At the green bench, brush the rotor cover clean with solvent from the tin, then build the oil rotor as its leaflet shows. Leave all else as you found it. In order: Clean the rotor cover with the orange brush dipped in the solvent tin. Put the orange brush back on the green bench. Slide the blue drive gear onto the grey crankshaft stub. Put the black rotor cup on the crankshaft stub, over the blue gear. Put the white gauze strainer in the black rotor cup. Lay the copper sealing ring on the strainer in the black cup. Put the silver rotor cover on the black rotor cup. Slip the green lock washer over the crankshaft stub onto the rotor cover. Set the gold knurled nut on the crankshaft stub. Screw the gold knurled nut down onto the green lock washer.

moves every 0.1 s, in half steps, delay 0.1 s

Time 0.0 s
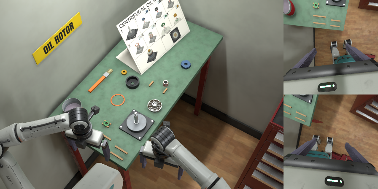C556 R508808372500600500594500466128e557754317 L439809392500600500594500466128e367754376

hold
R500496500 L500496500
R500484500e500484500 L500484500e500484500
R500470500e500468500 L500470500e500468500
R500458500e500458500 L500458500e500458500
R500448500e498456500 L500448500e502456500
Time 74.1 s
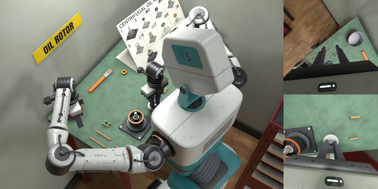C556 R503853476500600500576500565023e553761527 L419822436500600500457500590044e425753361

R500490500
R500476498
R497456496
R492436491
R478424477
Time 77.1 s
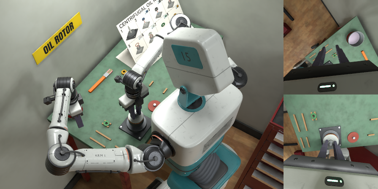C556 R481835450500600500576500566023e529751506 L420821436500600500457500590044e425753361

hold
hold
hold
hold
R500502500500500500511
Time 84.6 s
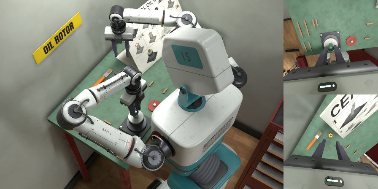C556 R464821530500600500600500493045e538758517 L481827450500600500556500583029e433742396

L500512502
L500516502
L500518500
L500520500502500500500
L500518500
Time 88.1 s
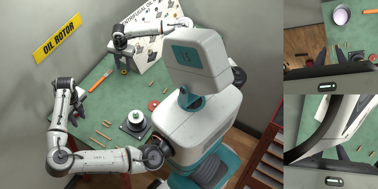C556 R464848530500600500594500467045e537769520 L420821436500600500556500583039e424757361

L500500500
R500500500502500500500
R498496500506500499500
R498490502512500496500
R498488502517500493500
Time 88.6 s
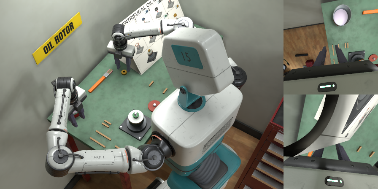C556 R464847530501600503594500467045e536767519 L420822436500600500556500583039e424757361

R498490502519500493500
R498502500513500496500
R500512500
R500512500
hold
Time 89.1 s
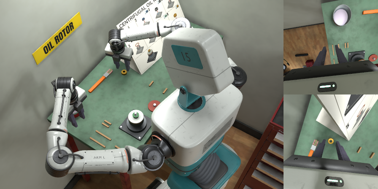C556 R463848530505599514594500467045e534766516 L420821436500600500556500583039e424757361

R500500500
hold
hold
hold
R500508500
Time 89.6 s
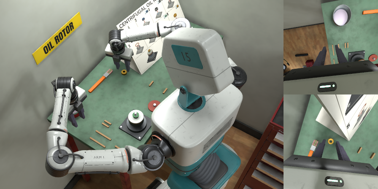C556 R463848530505599514594500467045e534766516 L420821436500600500556500583039e424757361

R500518500
R500530500
R500536500
R500530500
R500520500
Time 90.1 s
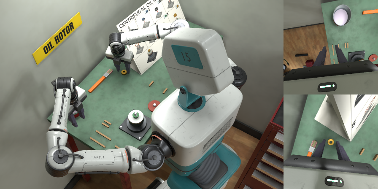C556 R463854530505599514594500467045e533770517 L420822436500600500556500583039e424757361

hold
hold
R500500500500500500460
R500500500498500500460
R500500500498500500460
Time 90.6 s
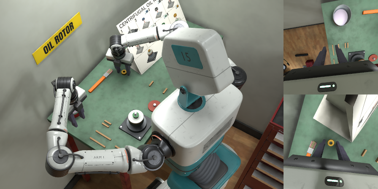C556 R463856530505599514594500467045e533771517 L420821436500600500556500583039e424757361

R500500500500500500500
R500500500500500500462
hold
hold
hold
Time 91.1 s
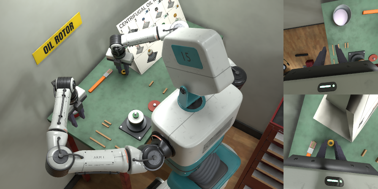C556 R463856530505599513594500467029e533771517 L420821436500600500556500583039e424757361

hold
hold
hold
R500490500
R502478498
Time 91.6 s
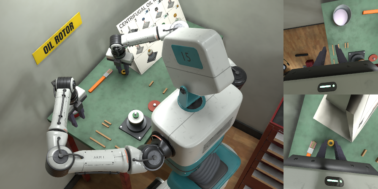C556 R463856530505599513594500467029e533770517 L420821436500600500556500583039e424757361

R502460486500496500500
R505448471500490500500
R513452443502478500500
R519462422500470500500e518452501
R522468411500466498500
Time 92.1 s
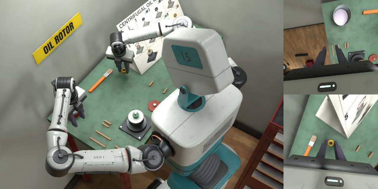C556 R465845521503599514598501479029e537761518 L420822436500600500556500583039e424757361

R521468409498466498500
R519468408498464498500
R519468410498464498500
R519468410500466500500
R519468410500466500500
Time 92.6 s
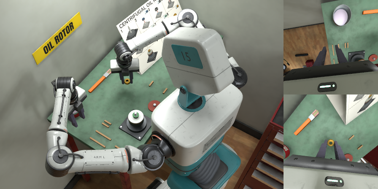C556 R471836496498599514599500512029e539752515 L420822436500600500556500583039e424757361

R521470409498466498500
R521470409498466498500
R521470409500466498500e489472473
R519468410500464500500
R519468408498464500500
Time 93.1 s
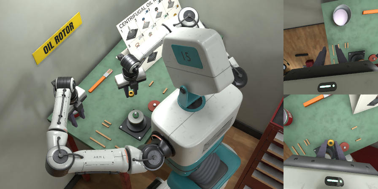C556 R477828471494599513590500543029e537745509 L420822436500600500556500583039e424757361

R520470412498466498500
R517482422500472498500
R514496437500478500500
R508510464
R502518488
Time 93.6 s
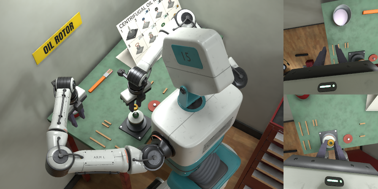C556 R481823451491599511576499565029e532743502 L420821436500600500556500583039e424757361

R500514498
hold
hold
hold
hold
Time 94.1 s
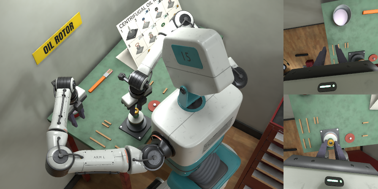C556 R481826450491599511576500565029e531743502 L420821436500600500556500583039e424757361

R500506500
R500512500
R500518500
R500518500500498500500
R500516500
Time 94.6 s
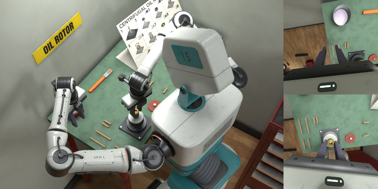C556 R481828450491599511576500565029e530745502 L420821436500600500556500583039e424757361

R500514500e497500496
R500508500
hold
hold
hold
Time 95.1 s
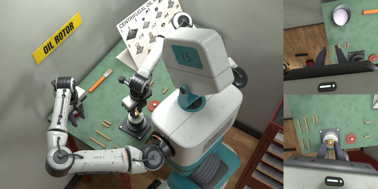C556 R481830450491599511575500566029e530745502 L420821436500600500556500583039e424757361

hold
R500502500500500500514
hold
hold
hold
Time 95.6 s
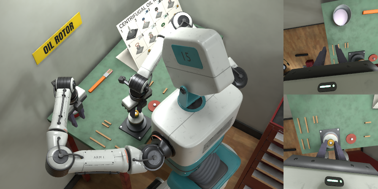C556 R481830450491599511575500566029e530745502 L420821436500600500556500583039e424757361

hold
hold
R500500500495500497500
R500500500490500491500
R500500500488500490500
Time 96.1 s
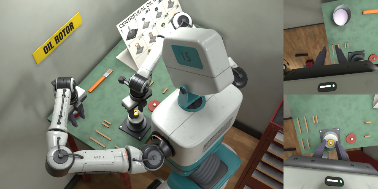C556 R481831450493599508575500566043e530747503 L420821436500600500556500583039e424757361

R500500500486500488500
R500500500488500492500
hold
hold
R500500500500500500460
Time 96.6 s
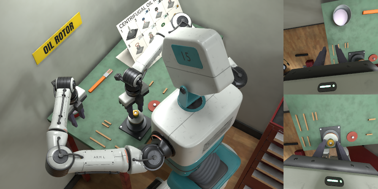C556 R481831450500600500575500566043e530750506 L420821437500600500556500583039e424757361

R500500500500500500460
R500500500500500500460
R500500500500500500469
hold
hold
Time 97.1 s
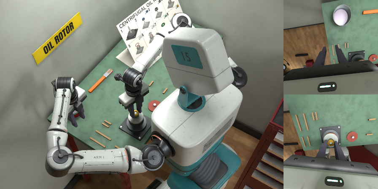C556 R481831450500600499575500566029e530750506 L420821436500600500556500583039e424757361

hold
hold
hold
hold
hold
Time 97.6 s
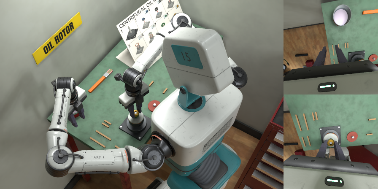C556 R481831450500600499575501566029e530750506 L420821436500600500556500583039e424757361

R500500500502522500500
R500500500502548500500
R500500500500574500500
R502500500500592498500e506472487
R502500500500602498500
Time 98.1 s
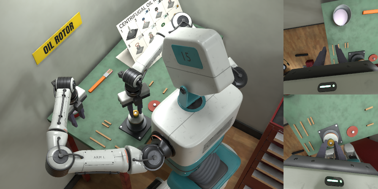C556 R481831450500600500596500529029e531746504 L420821436500600500556500583039e424757361

R502500502500600500500
R502500502500576500500
R502500502500550498500e504482489
R502500502500536498500
R502500502500534500500
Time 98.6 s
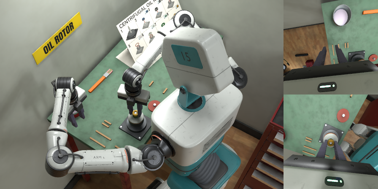C556 R481831450500600500592500460029e532740500 L419821436500600500556500583039e424757361

R502500502500534500500
R502500500500538498500
R502500500500562498500
R502500500500584498500
R504500499500572498500e509474478
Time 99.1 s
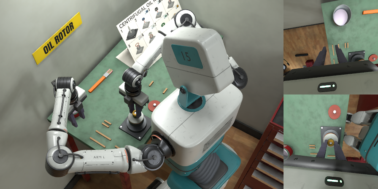C556 R481831450500600500564500423029e533736497 L420822436500600500556500583039e424757361

R504500499500550500500
R504500499500538500500
R504500499500534498500
R504500499500532498500
R504500499500538498500
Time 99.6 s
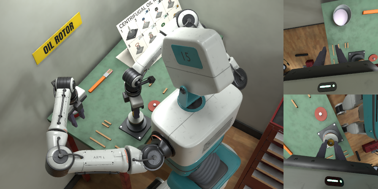C556 R481831450500600500525500403029e534732493 L419822436500600500556500583039e424757361

R504500499500564498500
R504500499500590500500
R504500499500600500500e509468458
R504500499498602498500
R504500499498604498500
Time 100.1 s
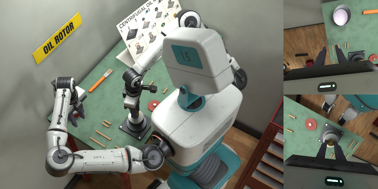C556 R481831450499600500454500411029e536725485 L419822436500600500556500583039e424757361

R504500497500604500500
R504500497500604500500e506480461
R502500498500604500500e501492484
R502500498500604500500e500500498
R502500498500600500500e499502504
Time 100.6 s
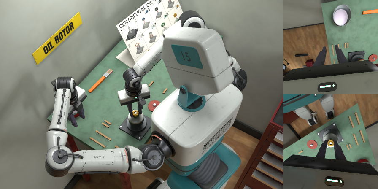C556 R481831450499600500401499489029e537722478 L420821437500600500556500583039e424757361

R502500498498582500500
R502500498498560500500
R502500498500532500500
hold
hold
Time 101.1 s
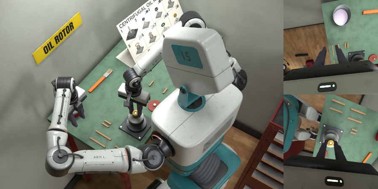C556 R481831450499600500410499544029e538720475 L419822436500600500556500583039e424757361

R502500498500500500510
hold
hold
hold
hold
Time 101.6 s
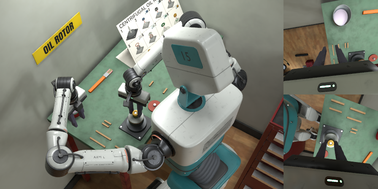C556 R481831450499600500410499544039e538720475 L420822436500600500556500583039e424757361

hold
R498500500500496500500
R500500500500478500500
R500500500500456500500
R500500500500428500500
